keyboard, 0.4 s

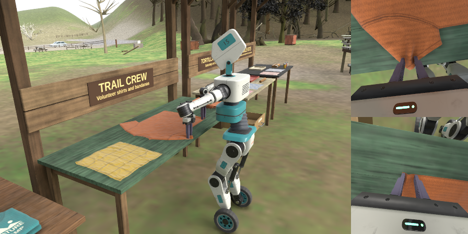R 246 840 2518, 0 100 0, -52 0 -86, 32. L 91 840 2061, 0 100 1, 52 -1 86, 32. Base. Camera 1654, -1 31 95, 100 2 0

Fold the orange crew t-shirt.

R> a3 s5 x11 L> x12
